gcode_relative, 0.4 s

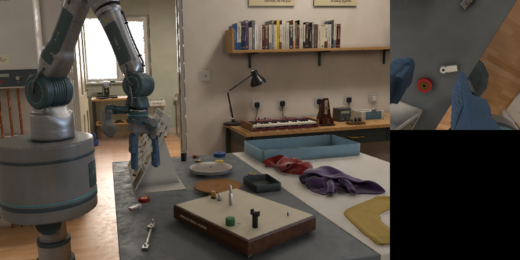R 322 -281 152, -8 -2 -100, -96 -26 8, 52. Base. Camera 304 -1514 460, 16 97 -16, 99 -17 -3

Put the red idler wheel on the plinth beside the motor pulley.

G91 G1 X-0.1 Y3.4 Z1.0
M100 (base) -3.1 63.0 0.0
